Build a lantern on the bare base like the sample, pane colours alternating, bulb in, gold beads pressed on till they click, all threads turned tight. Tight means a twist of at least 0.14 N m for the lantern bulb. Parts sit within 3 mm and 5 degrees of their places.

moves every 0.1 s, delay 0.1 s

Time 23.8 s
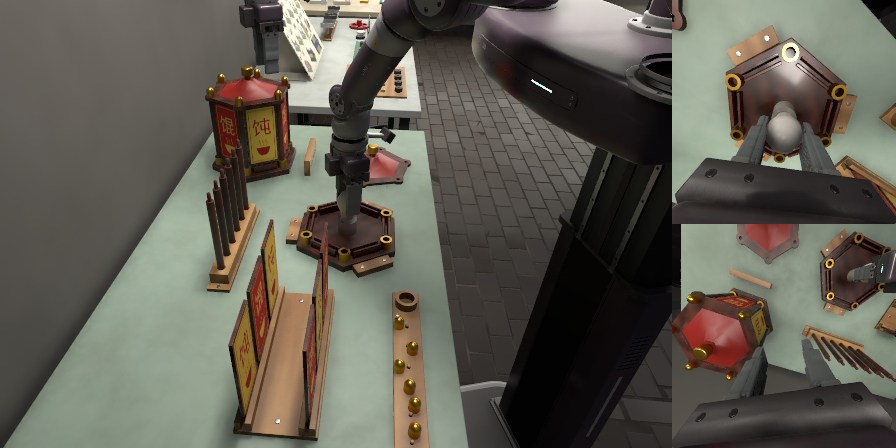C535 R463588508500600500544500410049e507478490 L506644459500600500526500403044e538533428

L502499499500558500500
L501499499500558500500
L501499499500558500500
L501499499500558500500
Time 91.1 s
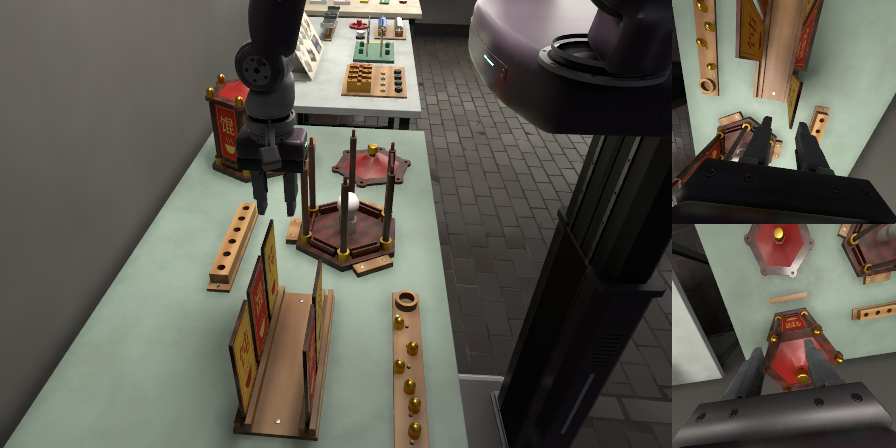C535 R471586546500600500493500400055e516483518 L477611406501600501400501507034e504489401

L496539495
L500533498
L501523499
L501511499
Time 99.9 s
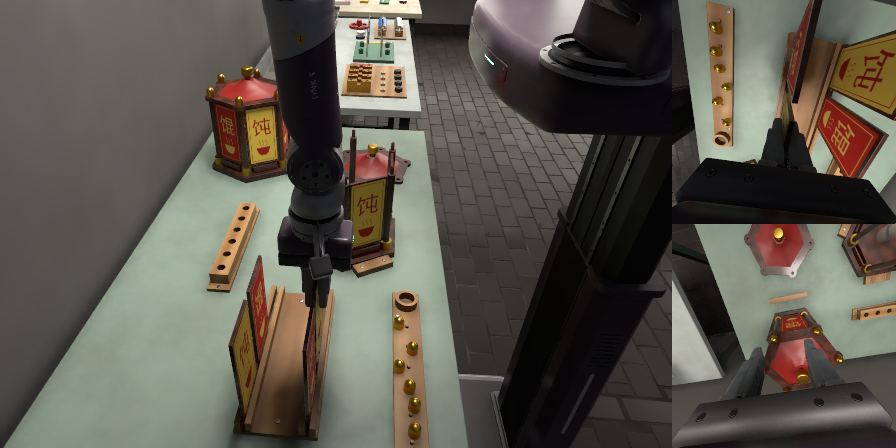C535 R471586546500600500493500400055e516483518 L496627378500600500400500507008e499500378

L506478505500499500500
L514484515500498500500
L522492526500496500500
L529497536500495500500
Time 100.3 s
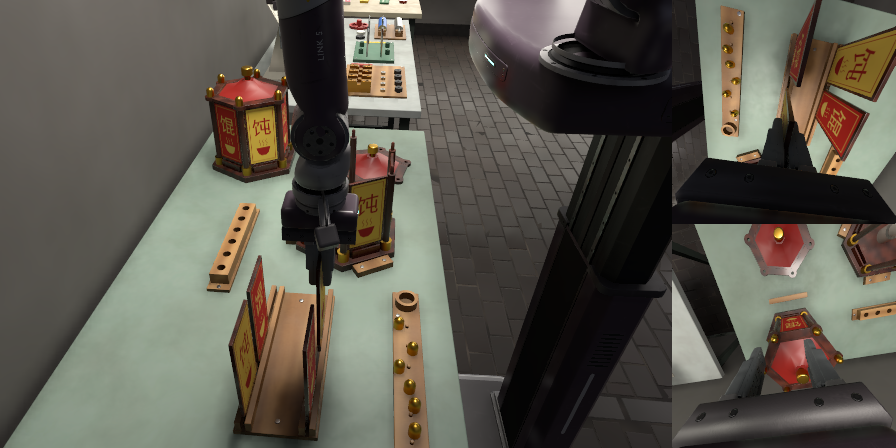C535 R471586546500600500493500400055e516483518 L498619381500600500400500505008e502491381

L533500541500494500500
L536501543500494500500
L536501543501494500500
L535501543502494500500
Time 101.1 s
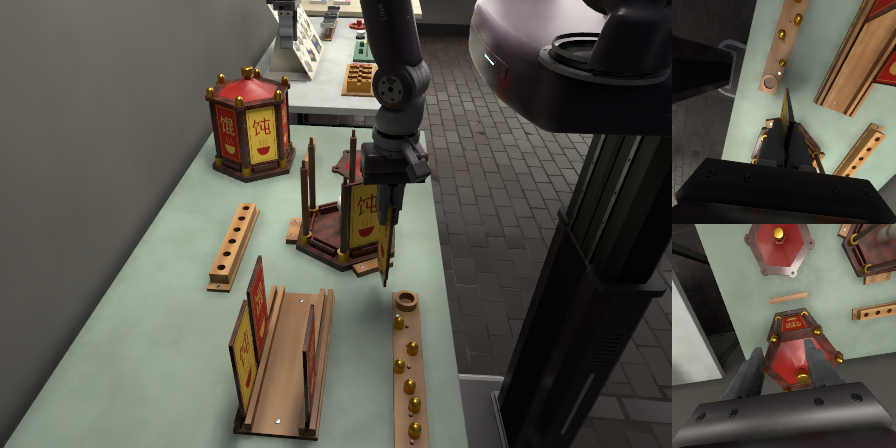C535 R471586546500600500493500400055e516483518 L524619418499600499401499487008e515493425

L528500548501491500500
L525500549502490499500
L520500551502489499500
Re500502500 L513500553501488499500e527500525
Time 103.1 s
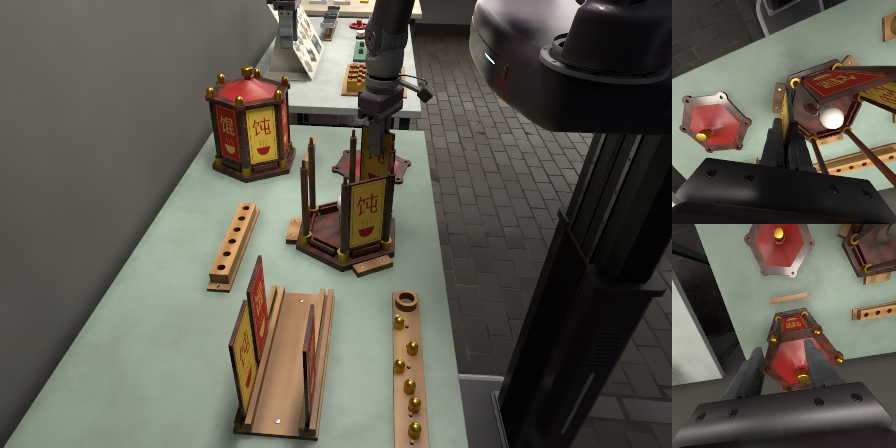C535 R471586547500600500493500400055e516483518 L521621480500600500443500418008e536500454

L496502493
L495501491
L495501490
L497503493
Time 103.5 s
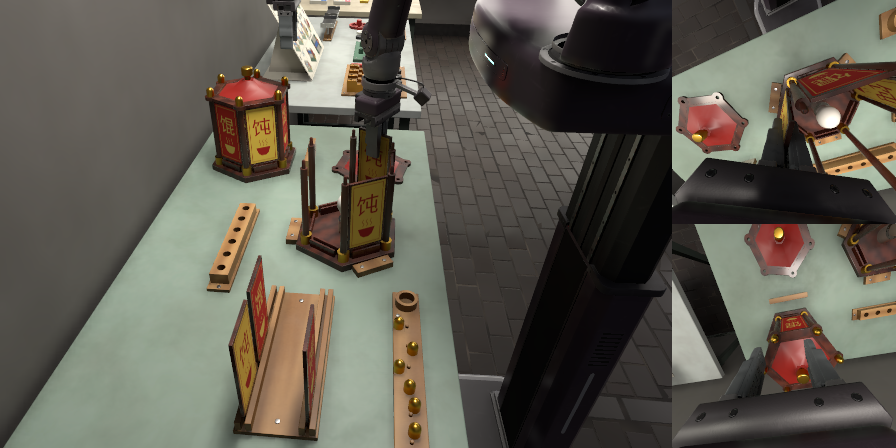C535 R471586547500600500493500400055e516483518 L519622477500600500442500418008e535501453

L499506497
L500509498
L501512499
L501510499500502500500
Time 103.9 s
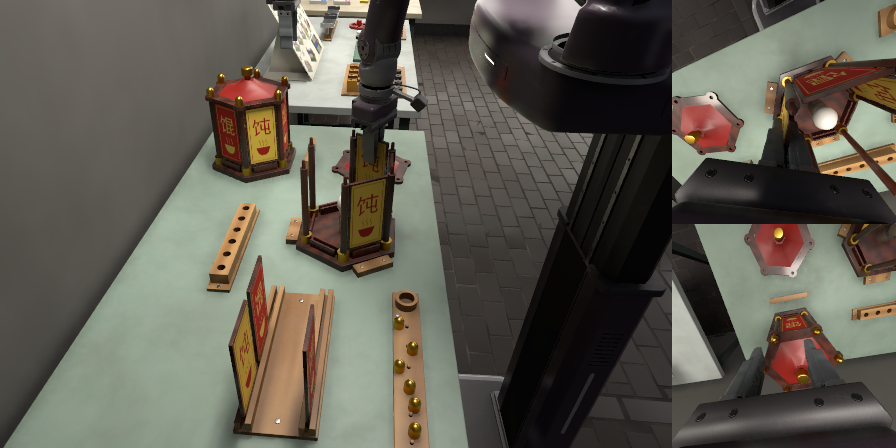C535 R471586546500600500493500400055e516483518 L518625476500600500442500418008e533503453

L501506499501503500500
L501503498501502501500
L501501498500502501500
hold
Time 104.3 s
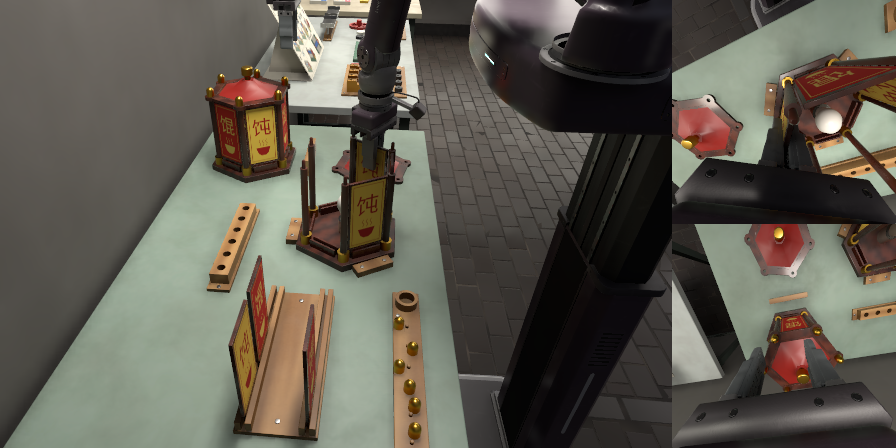C535 R471586546500600500493500400055e516483518 L518628476500600500441500419009e533506453

L501501499500501500500
hold
hold
L501501498500501500523
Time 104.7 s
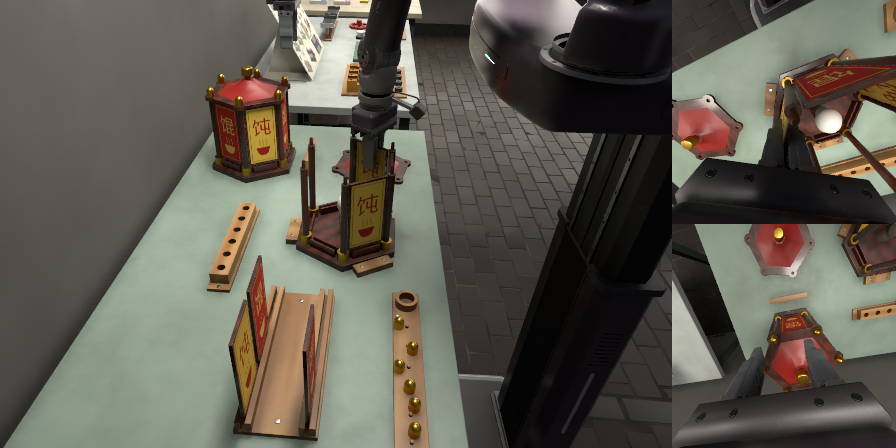C535 R471586546500600500493500400055e516483518 L518628476500600500441500420008e533506453

hold
hold
hold
L501497499
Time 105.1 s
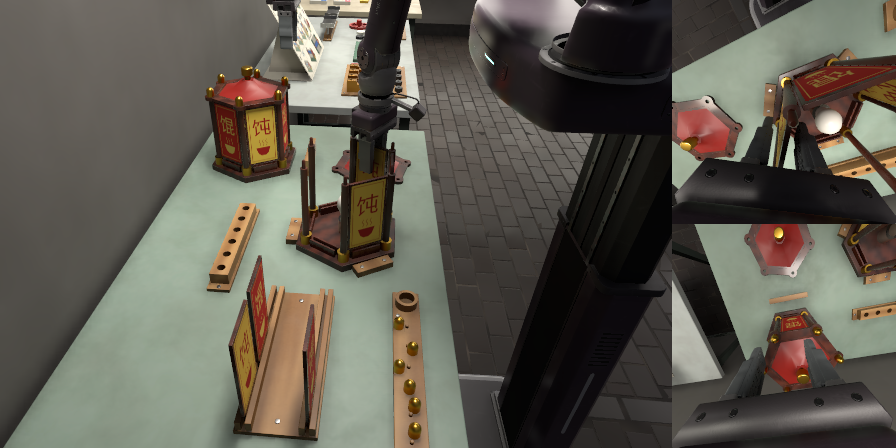C535 R471586547500600500493500400055e516483518 L518629476500600500440500420031e533507453

L501490499
L501479499
L502465499500500500503
L501456498500501500500
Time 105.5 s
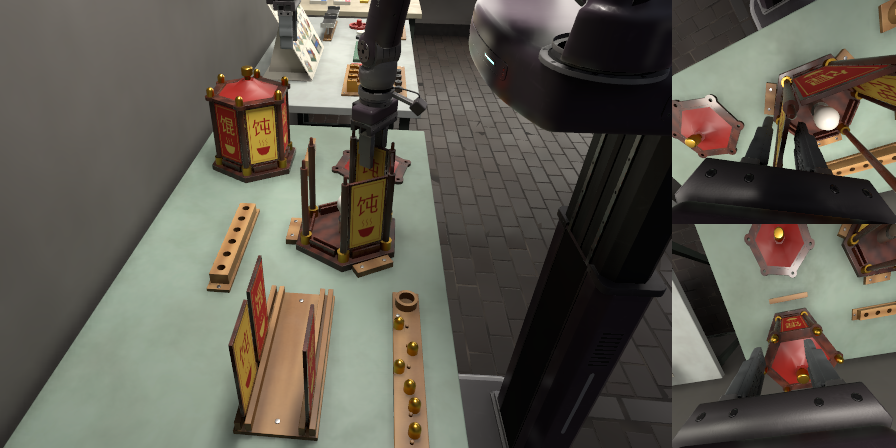C535 R471586547500600500493500400055e516483518 L518624476500600500440500420031e533502453

L497460491500502500500
L493471483500504500500
L485484469499509500500
L479494457499513500500
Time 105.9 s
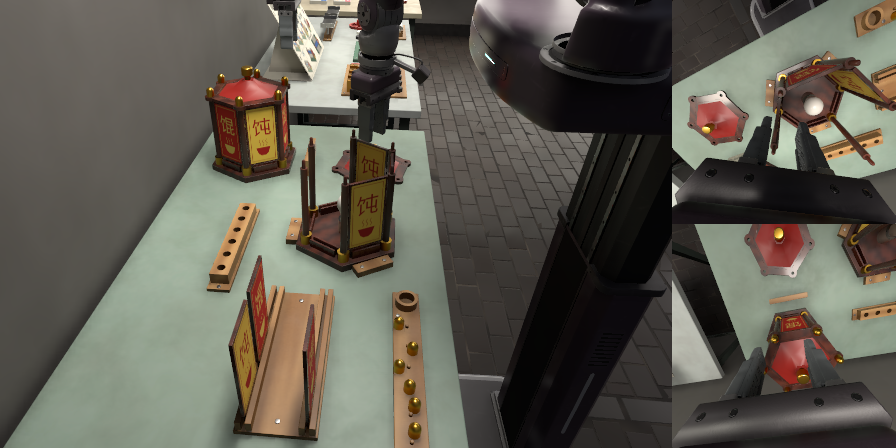C535 R471586547500600500493500400055e516483518 L517608472500600501437500422034e534487448

L476500451499514500500
L475501450500514500500
L476501450500515500500
L476500450499515501500
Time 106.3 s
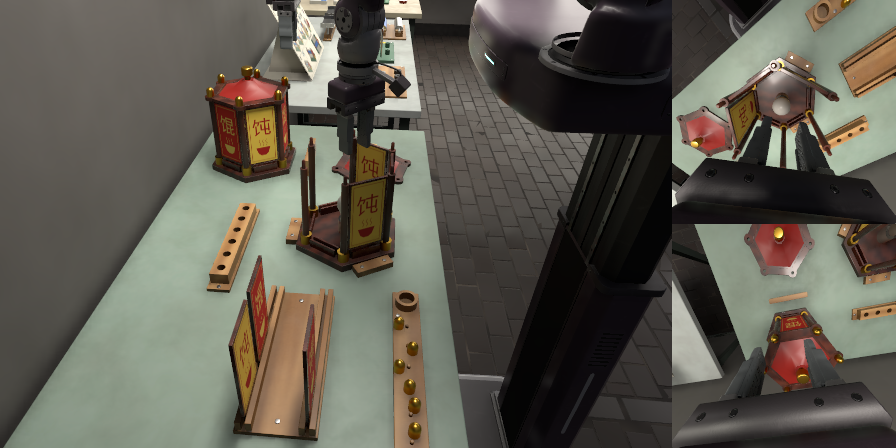C535 R471586546500600500493500400055e516483518 L507607453500600501423501436035e524483437

L476501449499515501500
L476501450499514501500
L476501450499514501500
L476501449499515501500
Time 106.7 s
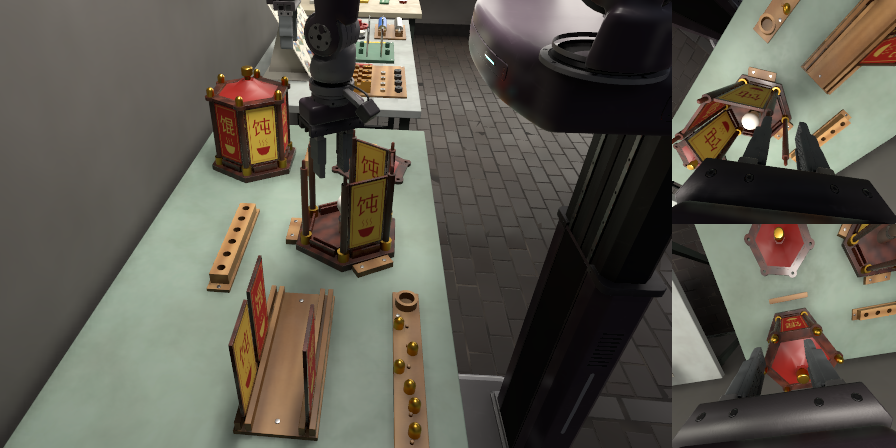C535 R471586546500600500493500400055e516483518 L497608432500600501411500455035e513483422

L476501449499515500500
L476501450499514500500
L475501450500514501500
L475501449500515501500
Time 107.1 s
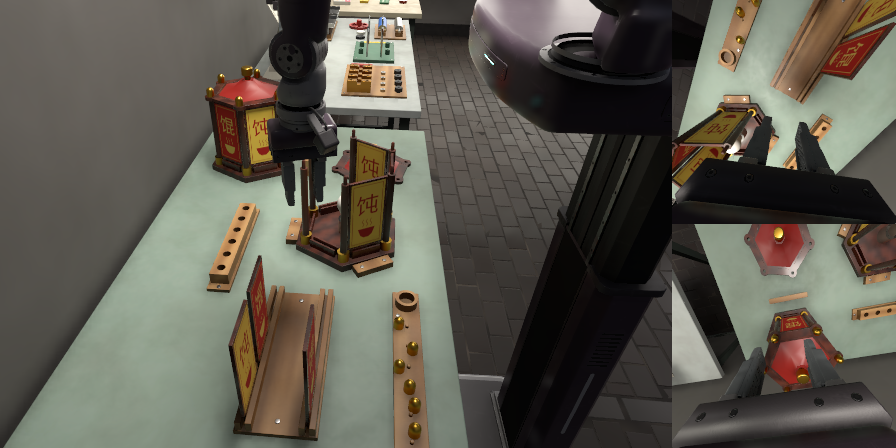C535 R471586546500600500493500400055e516483518 L487608410500600500403500475035e506483405

L476501449499515501500
L477503450499514500500
L480512457499512500500
L484523466499510501500
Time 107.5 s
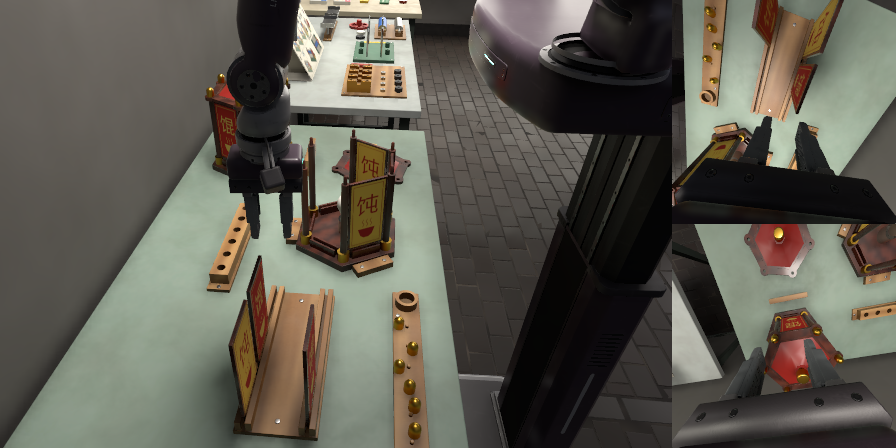C535 R471586546500600500493500400055e516483518 L477609389500600501400501497035e502486388

L491535480499506501500
L497540492
L500535498
L501525500
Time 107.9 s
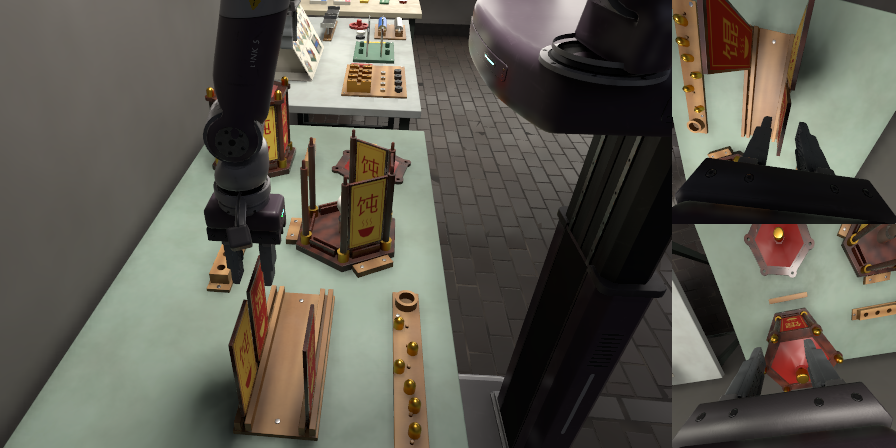C535 R471586546500600500493500400055e516483518 L473623380501600501400501506034e498500382

L501513500
L501504499
hold
hold
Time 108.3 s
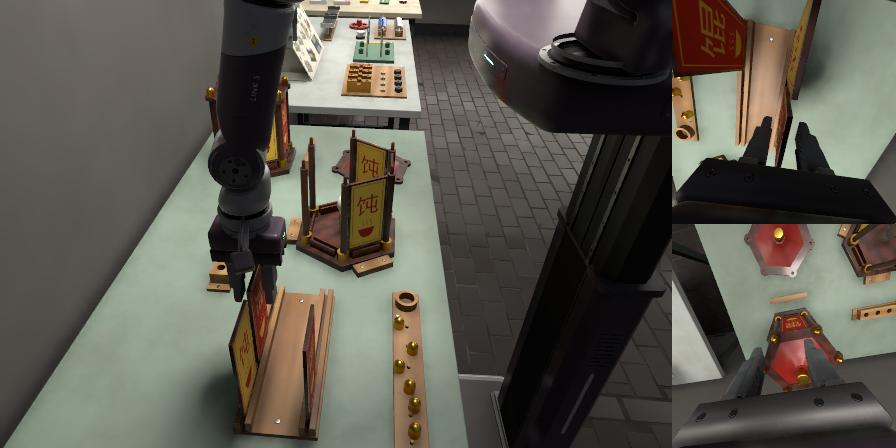C535 R471586546500600500493500400055e516483518 L473630380500600500400500506034e496506382

L502499499500500500493
L503499499500500500473
hold
L502500499
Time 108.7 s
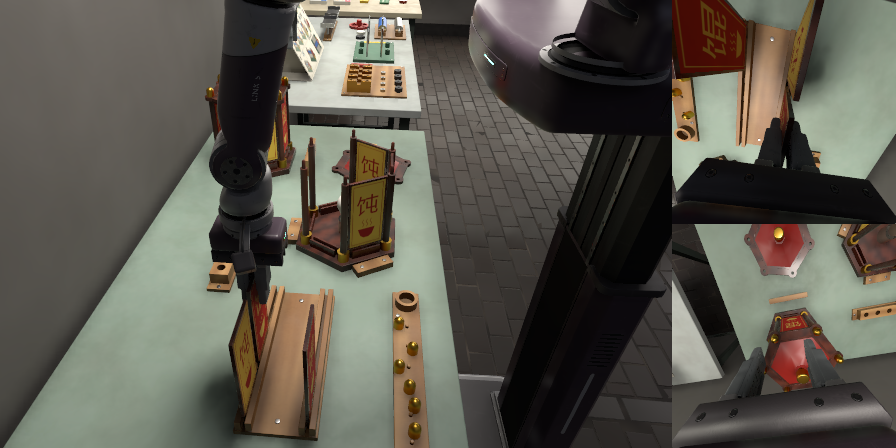C535 R471586546500600500493500400055e516483518 L473630380500600500400500506009e496506381

hold
L501498499500500500497
L501492499500500500504
L501485500
L501479500
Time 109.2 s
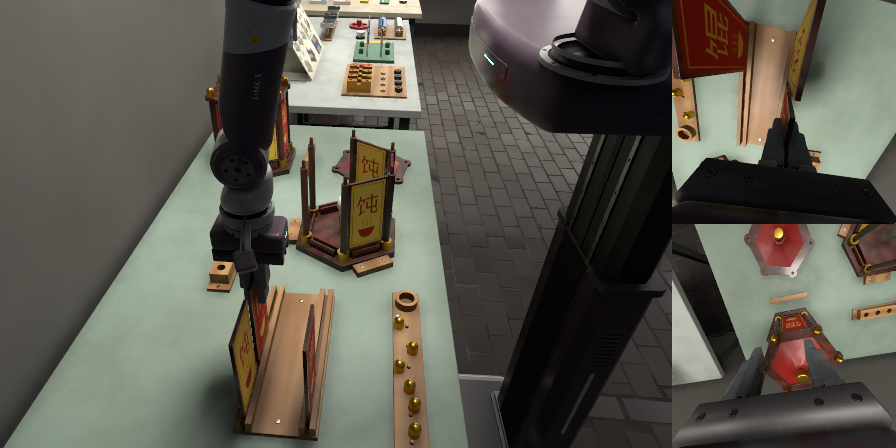C535 R471586546500600500493500400055e516483518 L474628380500600500400500506008e497505381

L501477501500499500500
L501480510500495500500
L500485522500489500500
L499491536500481500500
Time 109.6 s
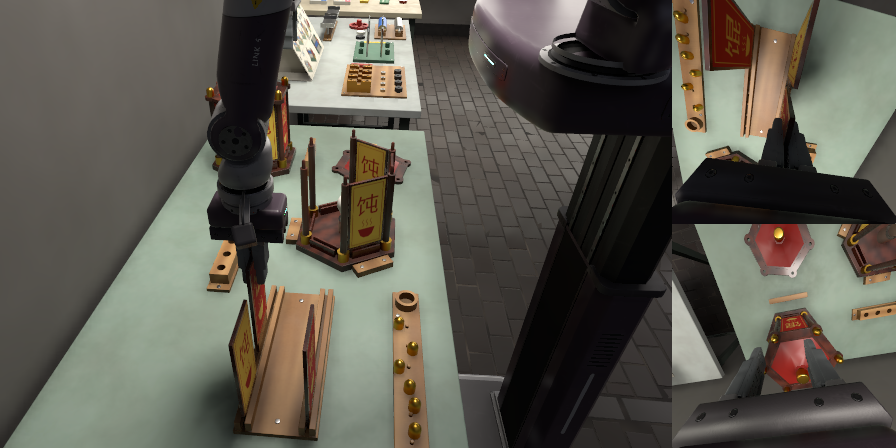C535 R471586546500600500493500400055e516483518 L474620381500600500400500503008e498497383

L498496547501475500500
L498500552501473500500
L499501553501473500500
L499500552501472500500
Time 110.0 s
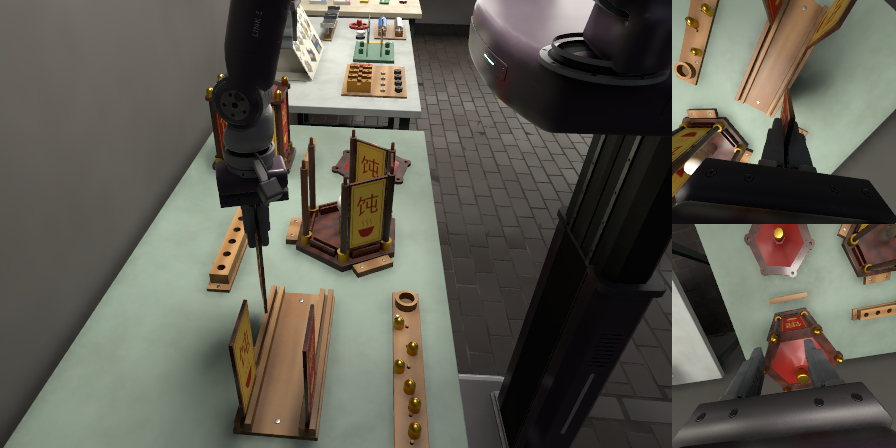C535 R471586546500600500493500400055e516483518 L472618400500600499405500469008e499496397

L499500552501472500500
L499501552502472500500
L499501552502472500500
L500500552501472500500
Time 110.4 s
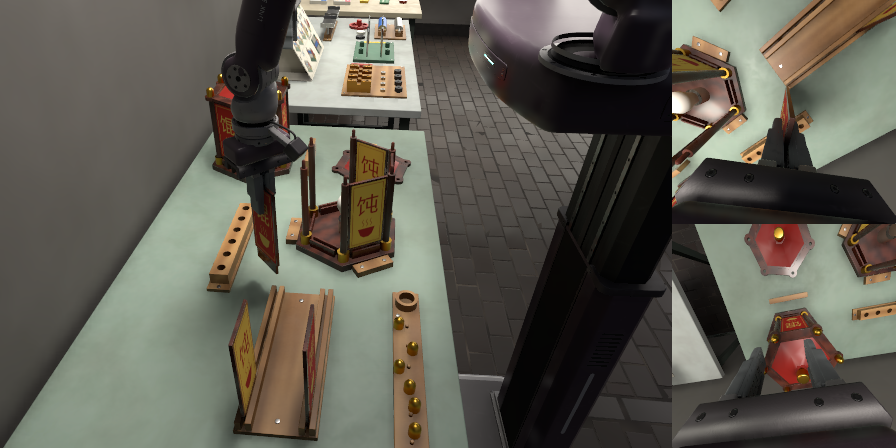C535 R471586547500600500493500400055e516483518 L470618423500600499426499433008e502499412

L500500552501473500500
L501500553501473500500
L502501552501472500500
L504501551501472500500
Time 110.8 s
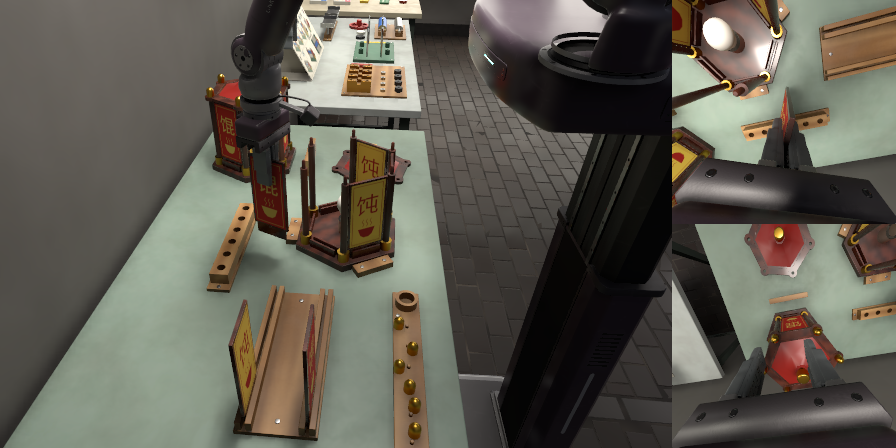C535 R471586547500600500493500400055e516483518 L469619446500600499459499409008e506505426

L506500551502473500500
L512500551502473500500
L518500548501474500500
L528500542501477500500
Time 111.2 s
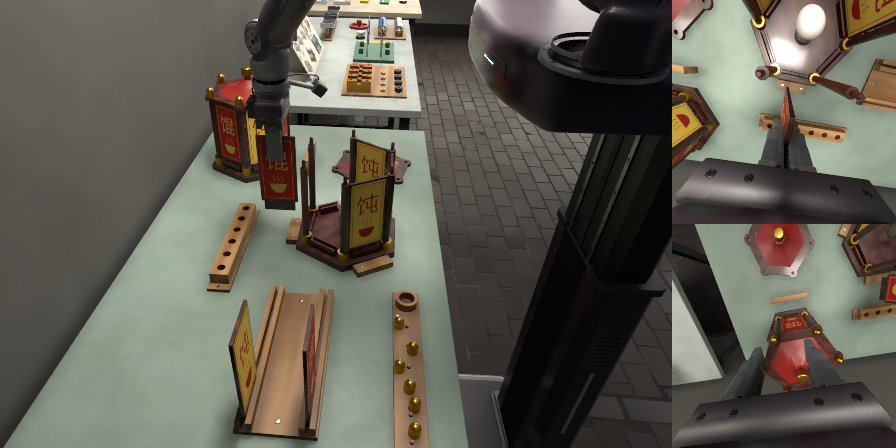C535 R471586547500600500493500400055e516483518 L471619468500600500499500400008e512515436

L538501533501479500500
L545502518501482500500
L546502504501485500500
L536502494500489499500
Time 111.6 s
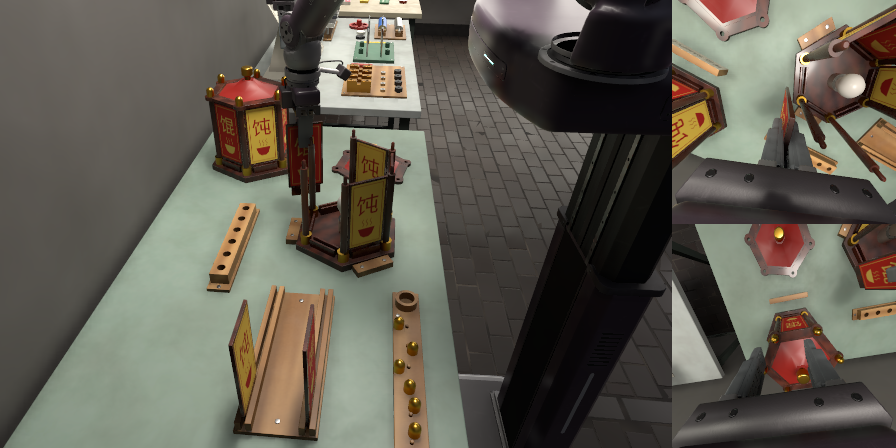C535 R471586547500600500493500400055e516483518 L485620483499600500531500405008e520515446

L524503490500493499500
L512502493500496500500
hold
hold
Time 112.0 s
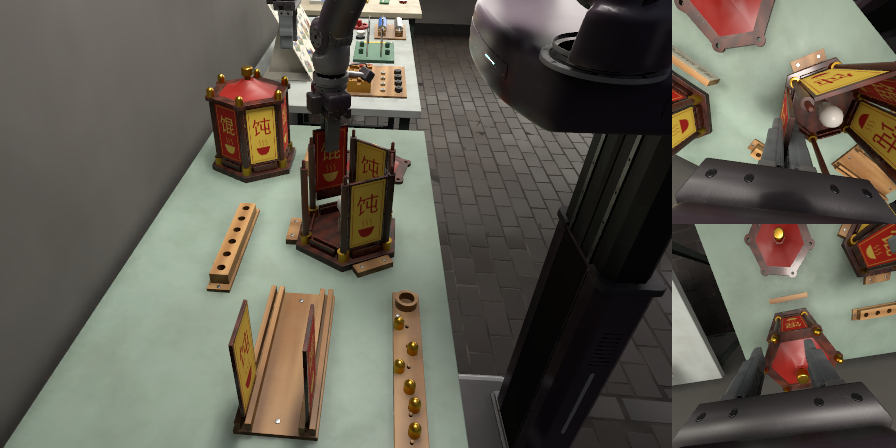C535 R471586546500600500493500400055e516483518 L496621482499600500542501409008e524509448

hold
L502499496
L502500493
L503500491
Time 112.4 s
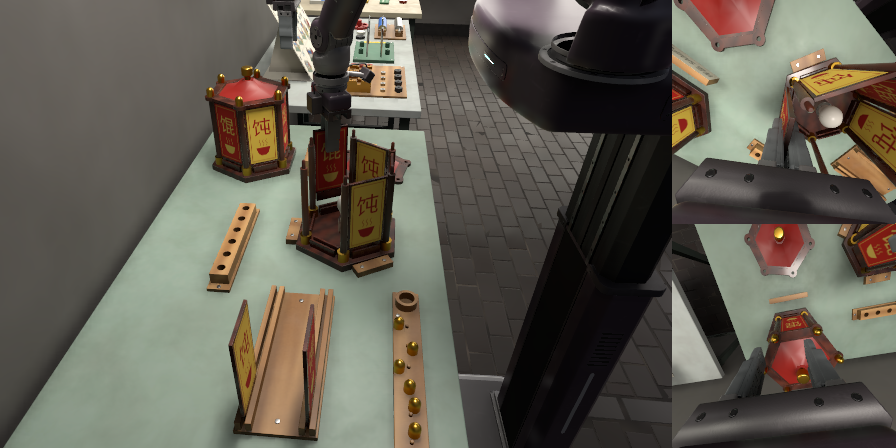C535 R471586547500600500493500400055e516483518 L496622481500600500542500409008e524509448

L504500491499500499500
L503502494
L502506496500500500500
L501510498
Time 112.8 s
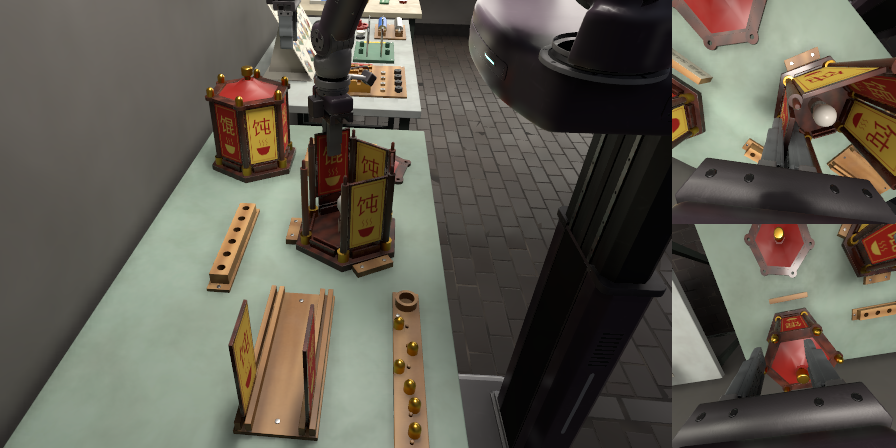C535 R471586546500600500493500400055e516483518 L497622478501600499542499409008e524509447

L501512499
L501510499500502500500
L501506499500503500500
hold
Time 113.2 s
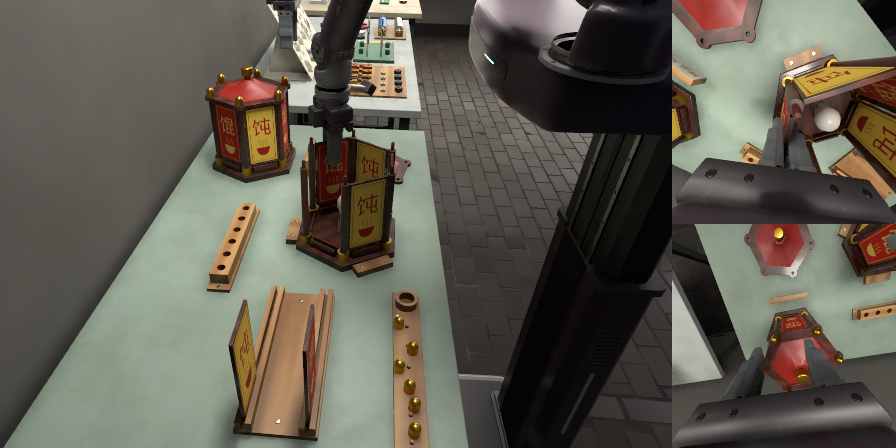C535 R471586547500600500493500400055e516483518 L497627478500600499541499409008e524513447

hold
L501500499
hold
L501500499500502500523
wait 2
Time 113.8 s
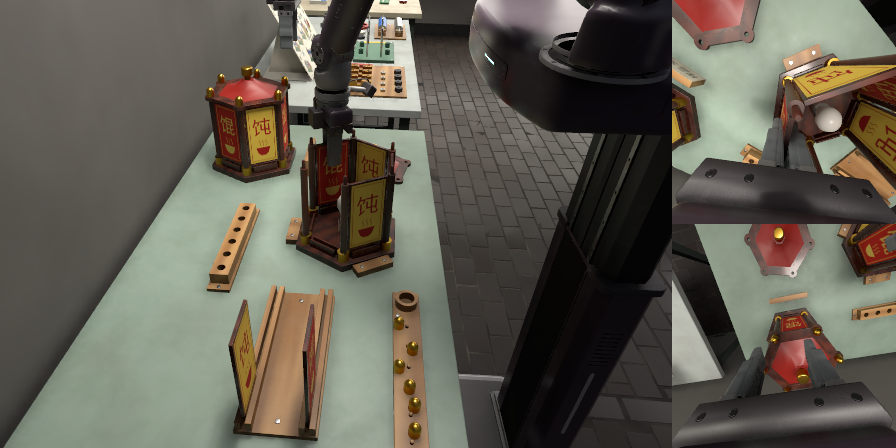C535 R471586546500600500493500400055e516483518 L497628478500600499540499408009e524514447

hold
hold
L501499499
L501497499
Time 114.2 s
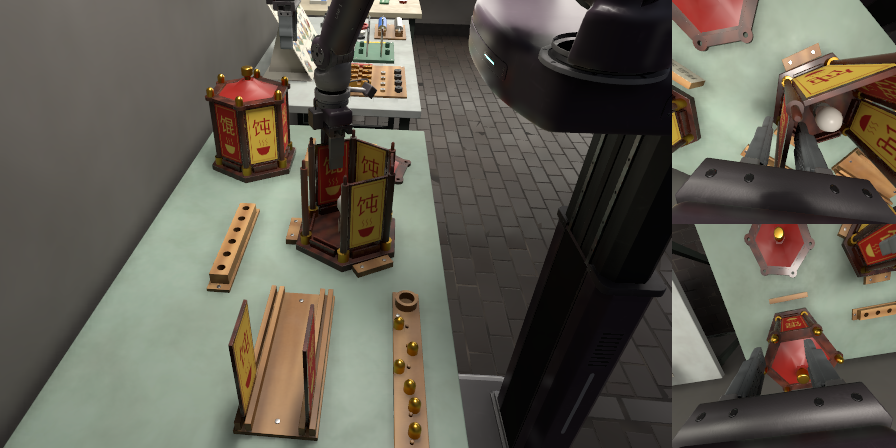C535 R471586547500600500493500400055e516483518 L497628478501600499539499408032e524514447

L501490498
L501481498
L501468499501500500500
L501458498501499500503
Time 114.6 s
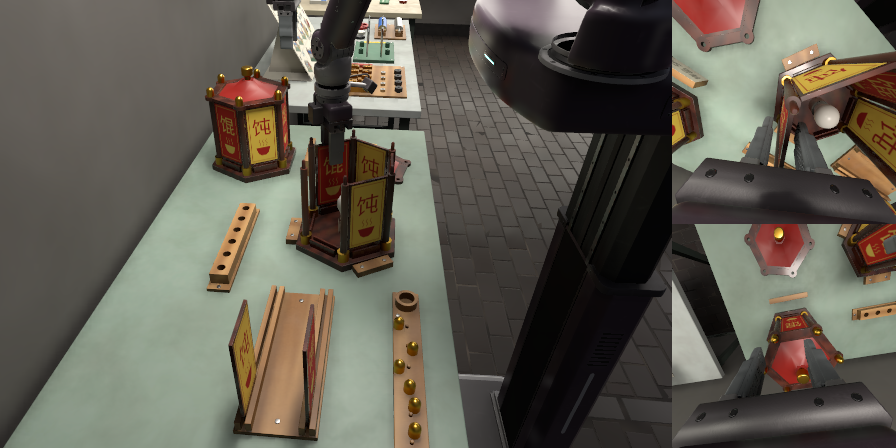C535 R471586547500600500493500400055e516483518 L497624478500600499539499408032e524510447

L501460492500498500500
L501470483500496500500
L499483469500492500500
L497494455499489500500
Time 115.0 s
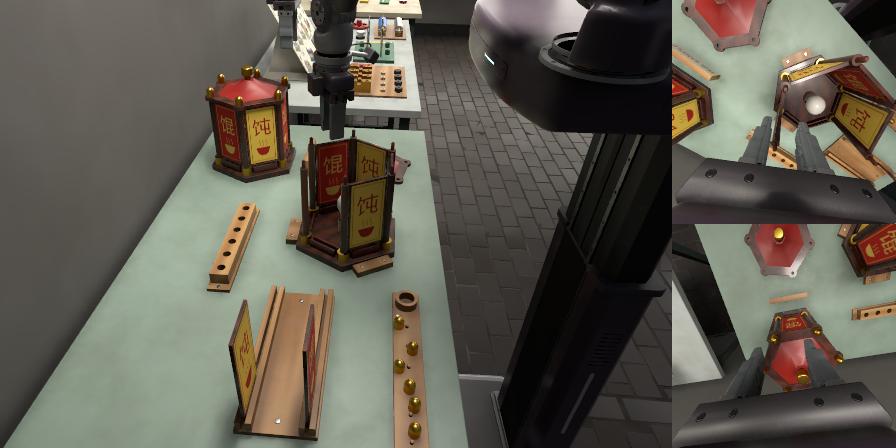C535 R471586547500600500493500400055e516483518 L497609475500600501542501409035e525494444

L497499448499487500500
L498500446500486500500
L498501446500487500500
L498501447499487500500
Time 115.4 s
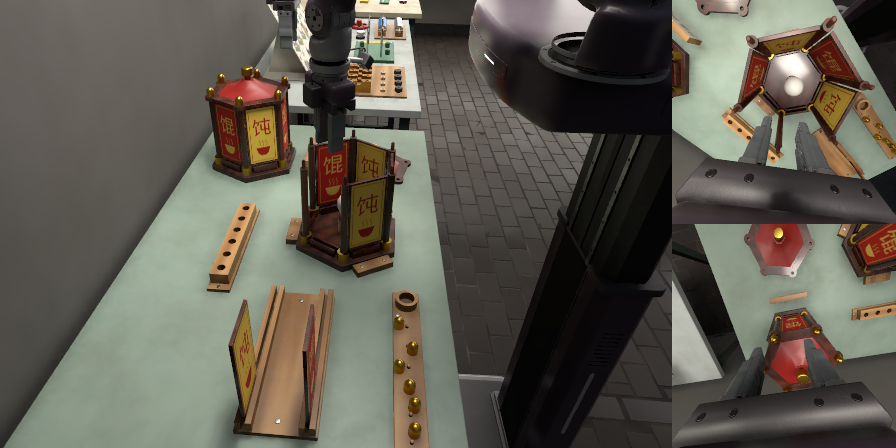C535 R471586546500600500493500400055e516483518 L497607454500600501558501419035e520487434

L498501447499486500500
L498501447499486500500
L497501446499487500500
L497501446499487500500
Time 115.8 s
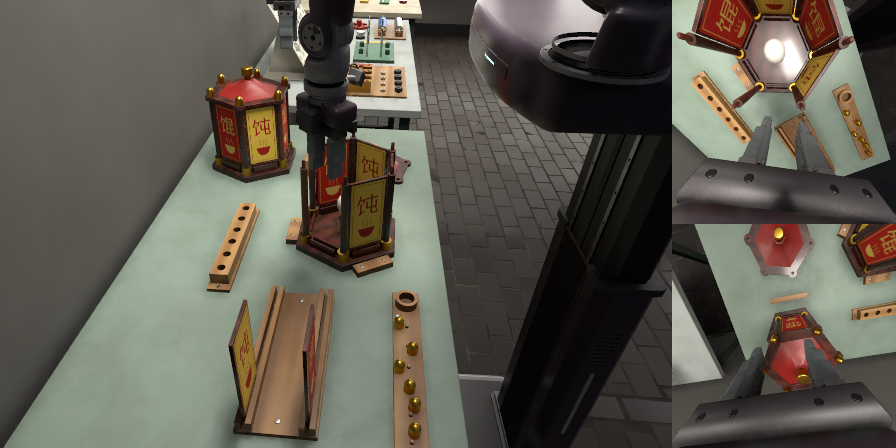C535 R471586547500600500493500400055e516483518 L496608432500600501573501432035e514483421

L497501447500487500500
L498501447500487500500
L498501446499486500500
L497501446499486500500
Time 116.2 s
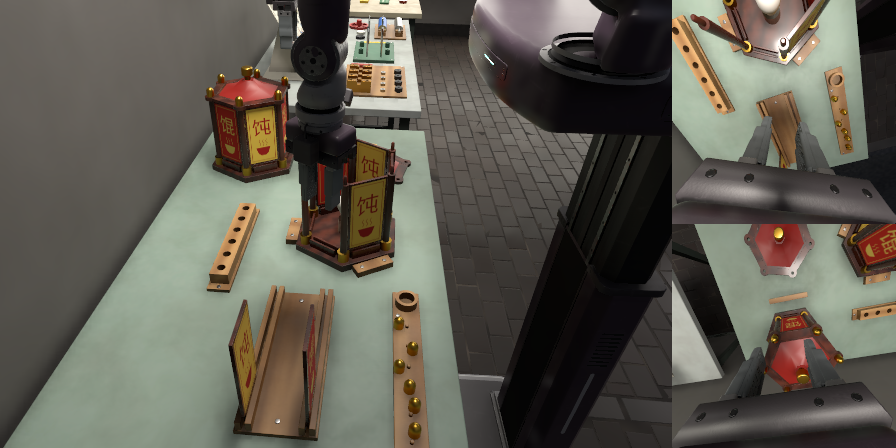C535 R471586546500600500493500400055e516483518 L495608409500600501585500447035e509482405

Re499502500 L498501446500487500500e488500457
L498501446500487500500
L497501446500487500500
L498501446500487500500
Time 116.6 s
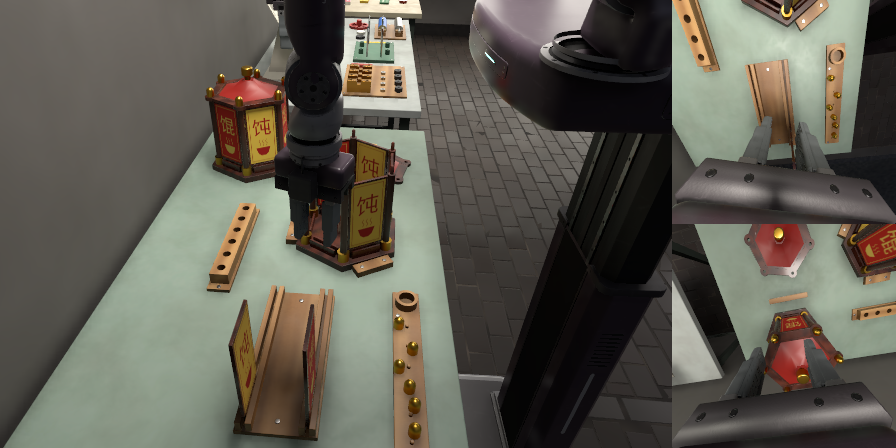C535 R471586546500600500493500400055e516483518 L495609387500600500594500466035e506482387

L499502446500486501500
L499504447500487501500
L499513455499489500500
L499525466499492500500
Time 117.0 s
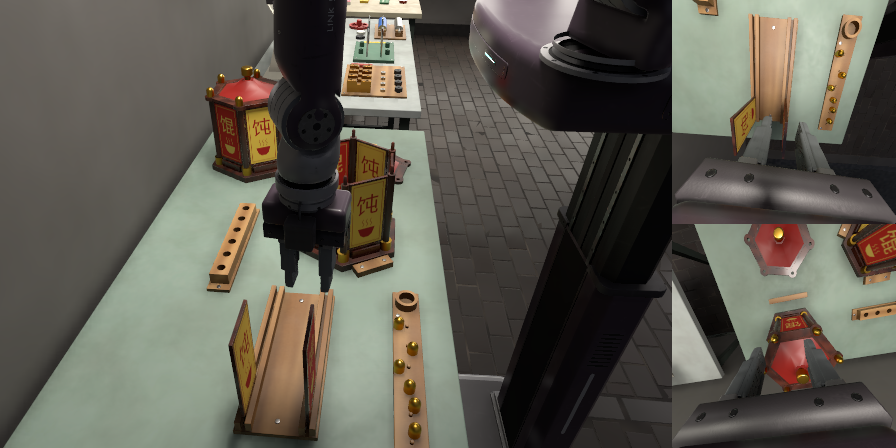C535 R471586546500600500493500400055e516483518 L494610364500600501599500485035e508484368

L499535481499495500500
L500538493
L500532498
L501523500
